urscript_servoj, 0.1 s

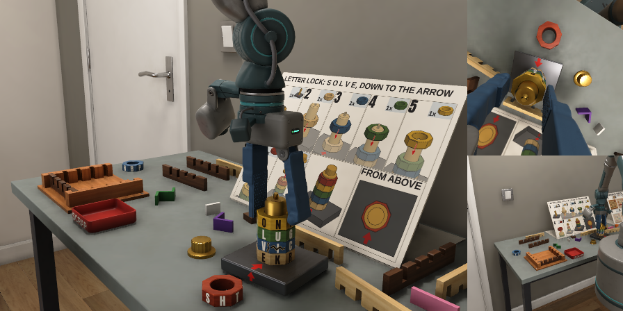R joints 1 46 102 -1 33 -37, 587 -14 92, 0 -1 -100, -59 81 -1, 60. Torso joints 255. Base. Camera 421 -676 340, 18 95 -24, 98 -19 0
servoj([0.0215, 0.7985, 1.7717, -0.0160, 0.5703, -0.6371])
rq_move(85)
set_torso([0.255])
set_base([0.000, 0.000, 0.0000])

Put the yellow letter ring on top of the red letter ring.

servoj([0.0241, 0.8018, 1.7710, -0.0157, 0.5673, -0.6398])
